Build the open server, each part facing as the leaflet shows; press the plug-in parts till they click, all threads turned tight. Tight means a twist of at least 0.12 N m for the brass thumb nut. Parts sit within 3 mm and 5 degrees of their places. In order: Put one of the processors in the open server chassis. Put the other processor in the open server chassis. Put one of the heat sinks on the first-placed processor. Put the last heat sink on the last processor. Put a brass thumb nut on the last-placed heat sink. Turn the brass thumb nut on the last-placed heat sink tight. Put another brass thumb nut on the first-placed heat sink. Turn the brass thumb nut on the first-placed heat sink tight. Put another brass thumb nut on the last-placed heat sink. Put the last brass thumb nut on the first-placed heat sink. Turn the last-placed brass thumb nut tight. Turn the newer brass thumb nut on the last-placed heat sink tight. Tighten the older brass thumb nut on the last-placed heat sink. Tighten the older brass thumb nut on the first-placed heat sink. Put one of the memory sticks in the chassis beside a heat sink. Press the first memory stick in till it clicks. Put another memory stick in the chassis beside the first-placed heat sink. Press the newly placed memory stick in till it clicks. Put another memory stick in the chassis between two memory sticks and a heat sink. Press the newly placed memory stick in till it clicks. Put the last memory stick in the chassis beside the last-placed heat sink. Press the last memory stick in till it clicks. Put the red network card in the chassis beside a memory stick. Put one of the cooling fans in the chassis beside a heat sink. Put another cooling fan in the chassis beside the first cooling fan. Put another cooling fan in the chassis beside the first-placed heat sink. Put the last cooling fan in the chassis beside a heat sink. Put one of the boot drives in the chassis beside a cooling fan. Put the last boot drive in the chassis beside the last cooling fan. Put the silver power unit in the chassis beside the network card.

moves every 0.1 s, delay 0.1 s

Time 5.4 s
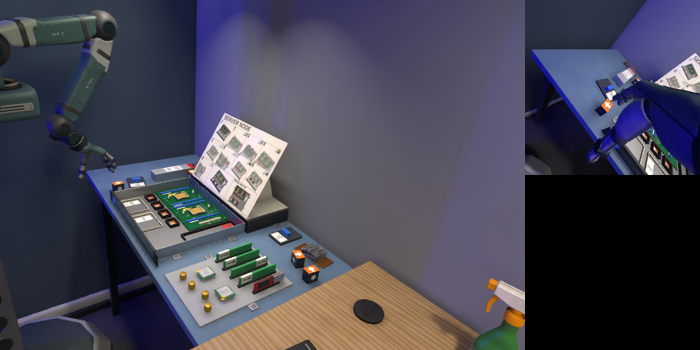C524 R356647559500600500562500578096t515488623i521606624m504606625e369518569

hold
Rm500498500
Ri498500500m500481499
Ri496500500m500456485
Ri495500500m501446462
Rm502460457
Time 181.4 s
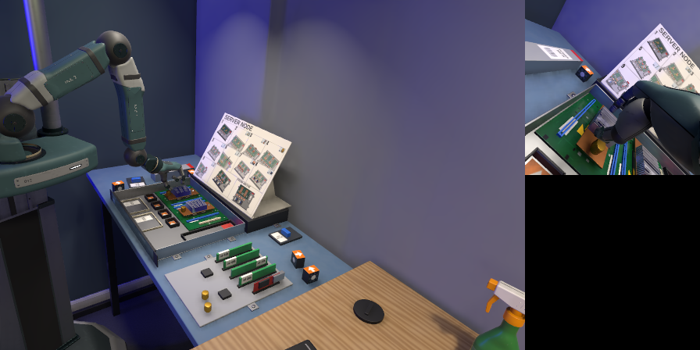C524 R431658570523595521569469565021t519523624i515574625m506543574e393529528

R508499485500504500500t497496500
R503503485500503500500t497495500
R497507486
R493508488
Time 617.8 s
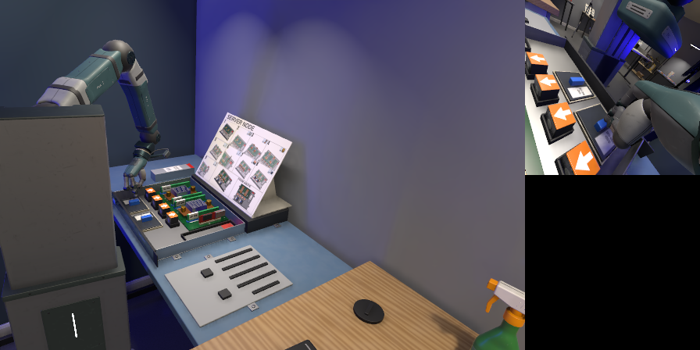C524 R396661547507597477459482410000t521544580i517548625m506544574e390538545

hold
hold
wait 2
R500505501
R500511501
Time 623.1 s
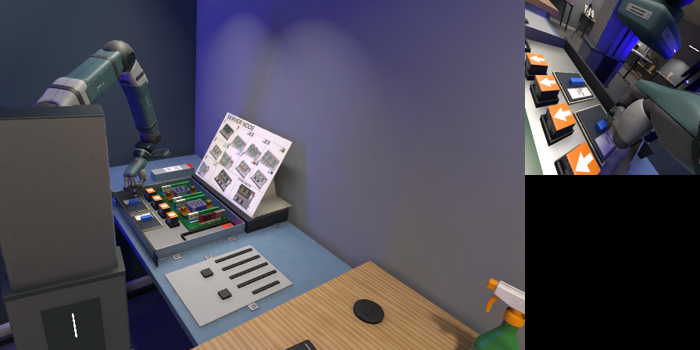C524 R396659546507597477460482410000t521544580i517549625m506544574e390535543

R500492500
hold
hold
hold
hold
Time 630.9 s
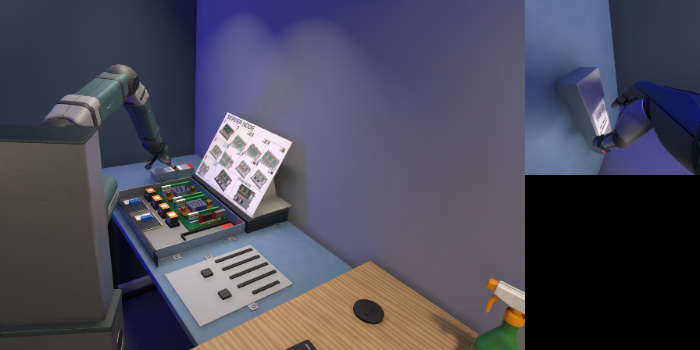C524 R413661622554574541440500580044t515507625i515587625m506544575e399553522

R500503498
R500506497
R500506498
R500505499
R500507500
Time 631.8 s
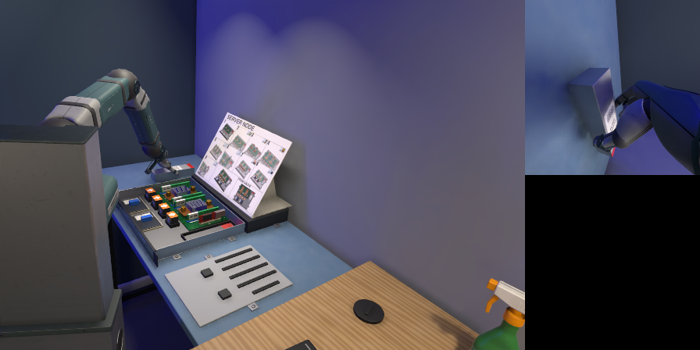C524 R413666621554574541440500580044t515507625i515587625m506544575e399556523

hold
Rt500504500i500495500
hold
Rt500504500i500495500
Rt500504500i500495500
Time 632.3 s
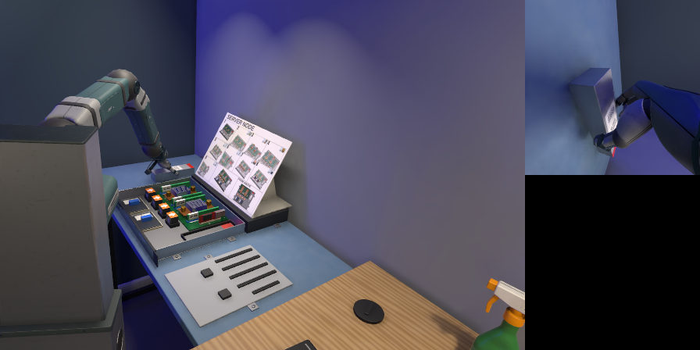C524 R413666621554574541440500580039t515510625i515583625m506544575e399556523

Ri500495500
Rt500503500i500495500
Rt500503500i500501500
Rt500499500i500499500
Rt500505500i500493500m500500499
Rt501511499i501487499m500500497
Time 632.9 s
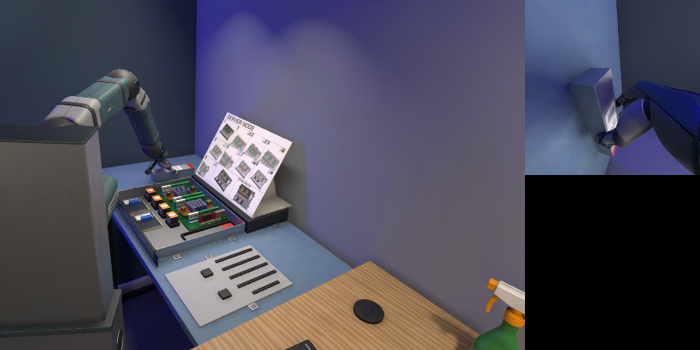C524 R413666621554574541440500580033t515514625i515579626m506544574e399556523

Rt501514498i501484498
Rm500500497
R501499500498502502500t501515498i502483497m500500497
R501498501495505506500m500500497
R501498502493508510500m500500497
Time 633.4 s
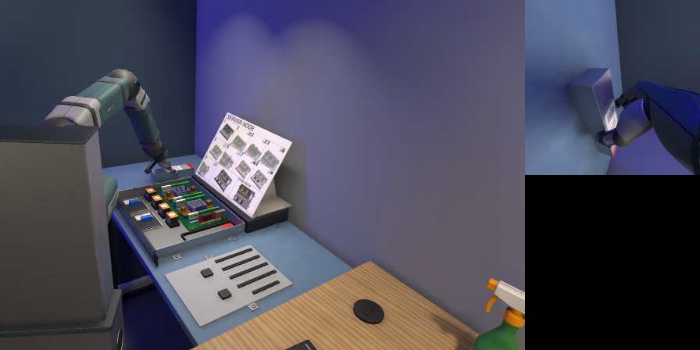C524 R413666621551579535444500583032t515514624i516577625m506544569e400556523

R502498502492510512500i501485498m500500497
R502498502492512512500
R503498502493513513500t503516498m500500497
R504498502494513513500
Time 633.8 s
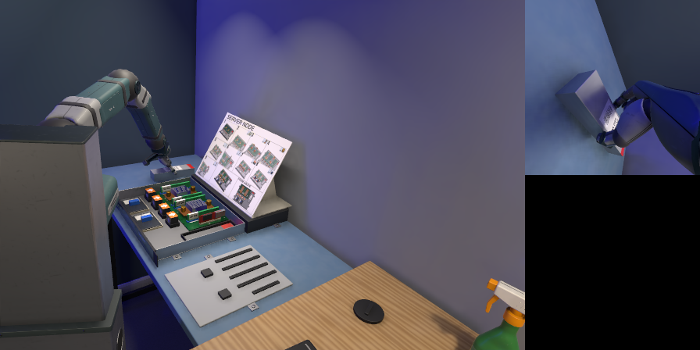C524 R413666621541589520457499590032t512514624i516577625m506544566e400556523

R505498502494514512500t505516498m500500497
R505498502495514512500
R505499501496515512500
R506499500497515512500
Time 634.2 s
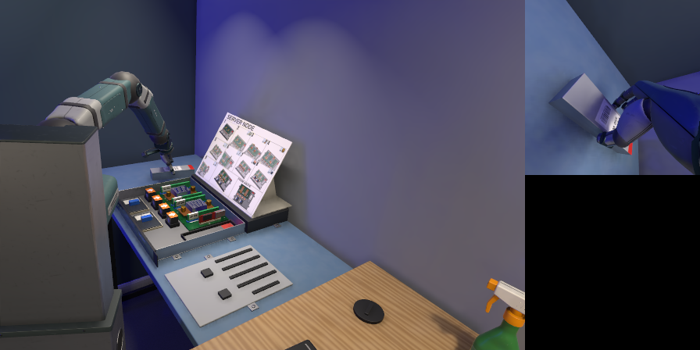C524 R412665621527596507476499597032t512514624i516577626m506544563e401558523

R506499500497515511500t507516498m500501499
R506499500498515511500
R506499501499516512500
R505500500499516512500t508516498
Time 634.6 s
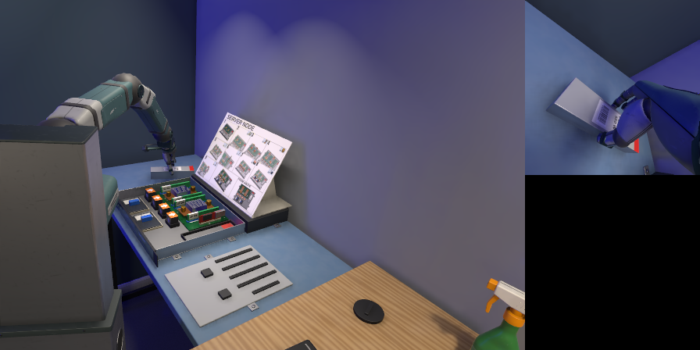C524 R413665622509600500501500600032t512514624i516578626m506545562e403559523

R505500499500516511500
R505500499501516511500
R505500499501516511500t510516498i499484497
R505500499502516511500
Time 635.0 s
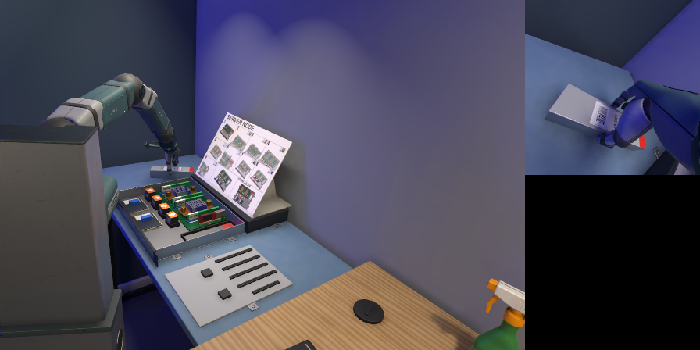C524 R413665621495600501520500598033t511514624i516578626m506545562e404559523

R506500499503517511500
R505500498503516511500
R505500498504516511500
R504500498505516511500
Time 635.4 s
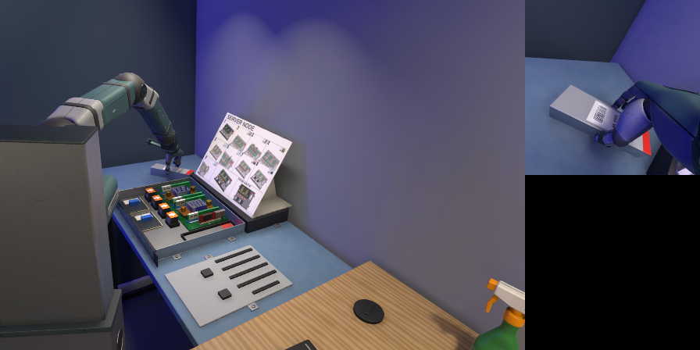C524 R414665621480598509542500591033t516513625i514577625m506545562e405557522

R504500498506515511500
R503500498506514511500
R502501498507514511500
R502501497508514511500t503516498i502485498
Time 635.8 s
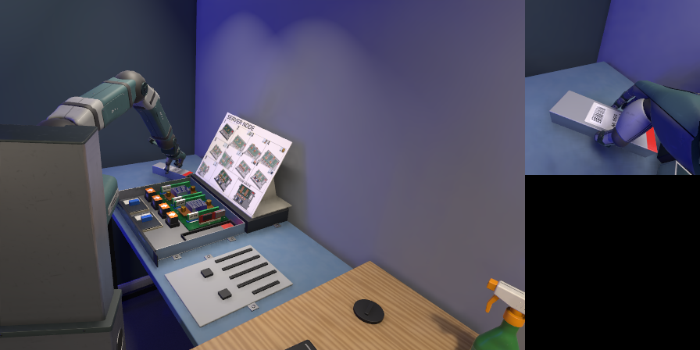C524 R414665621467591527562499578033t515513625i514578625m506545562e406556522

R502501497509513511500
R503501497509512511500
R503502497510512511500
R503502497511511511500
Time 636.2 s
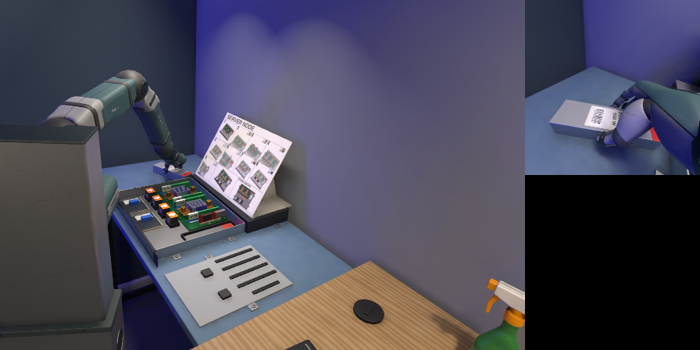C524 R414665621461581543573500568033t514514624i515578626m506545562e406556522

R503502497511510510500
R504502498508507508500t507516498
hold
R504500499
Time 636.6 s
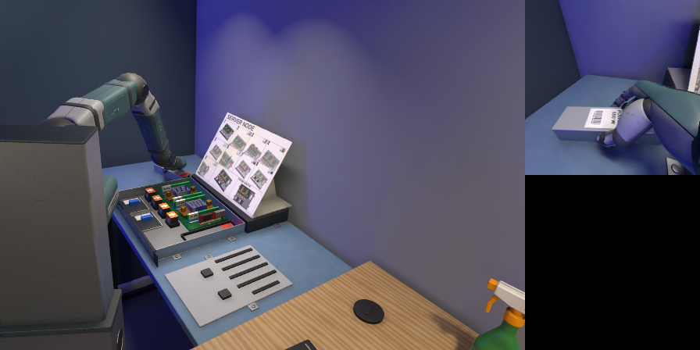C524 R414666621457571556580500561033t514514624i515578626m506545562e406558522

hold
hold
hold
R502499500496498497500
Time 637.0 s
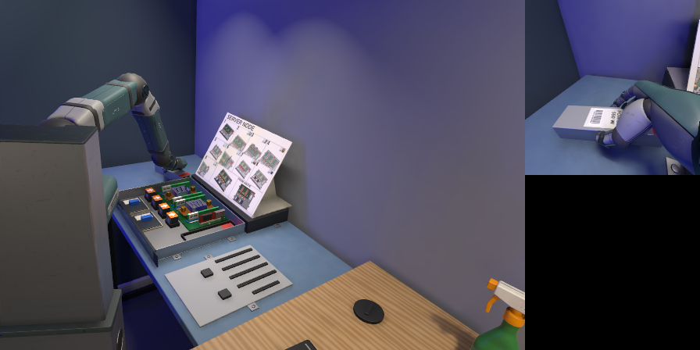C524 R414666620458571556580500561033t516513625i515578626m506545562e406558522

R501498502492494493500
R500498503489491490500
R500498503489490490500
R499498503490490490500t500517498
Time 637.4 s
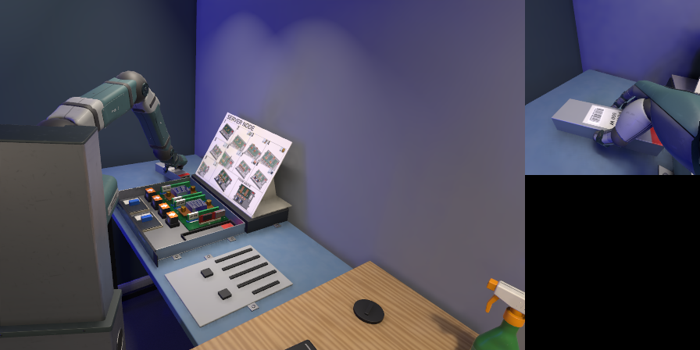C524 R415665621462583540572499569033t520513625i514577625m506545562e406556522

R499498502491490491500
R498499501494494495500t497517498i502486498
hold
Rt495517498
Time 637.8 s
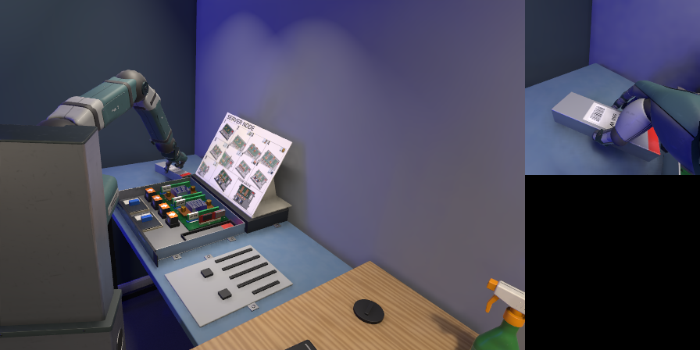C524 R415665621466589530566500575033t521513625i514577625m506545562e406556522

hold
hold
hold
R497500501500499500500
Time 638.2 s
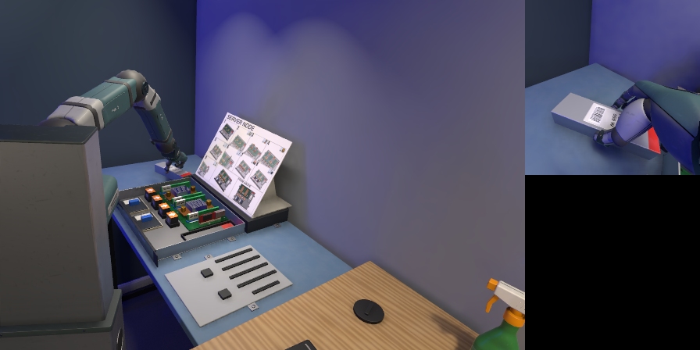C524 R415665621466589530566500575033t518513625i514577625m506545562e406556522

R495500501
R495500501t496517497
hold
hold
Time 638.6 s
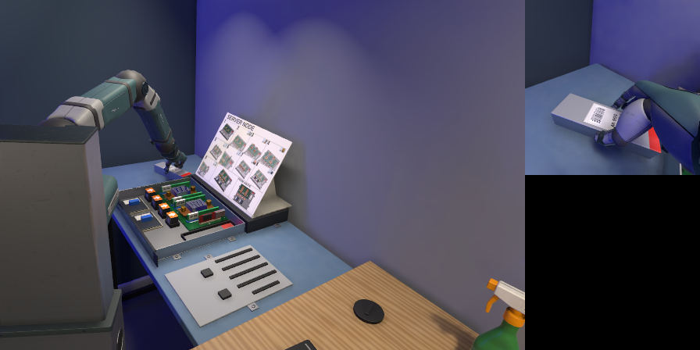C524 R414665621466589530565500576033t516513625i514577625m506545562e406556522

hold
R498500500503504504500
R499501499506508507500
R499502498508510509500
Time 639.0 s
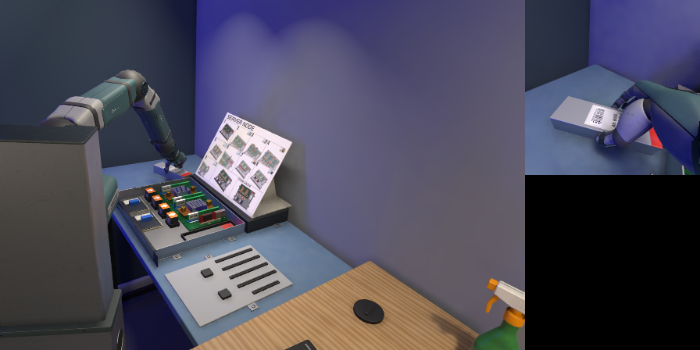C524 R414665621463586536570500572033t513513624i515577626m506545562e406556522

R500502497510510510500
R500502497510509510500t504516498i502484497
R501503498509508509500
R501502499506505505500
